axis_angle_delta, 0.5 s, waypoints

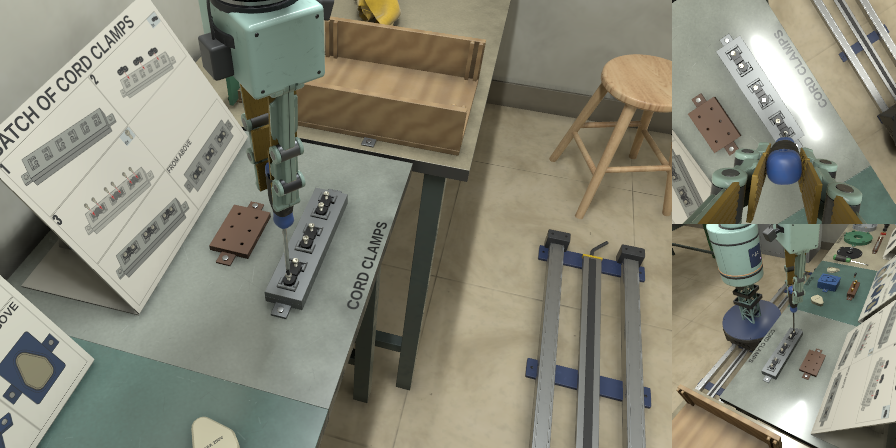R 632 -500 216, -1 -1 -100, -76 65 0, 32. Camera 394 28 726, 21 -67 -71, -96 -29 0

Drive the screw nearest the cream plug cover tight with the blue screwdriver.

position: -0.1 -0.4 -0.5; rotation: 0.00 -0.02 -1.00 48.1; gripper: 0.0
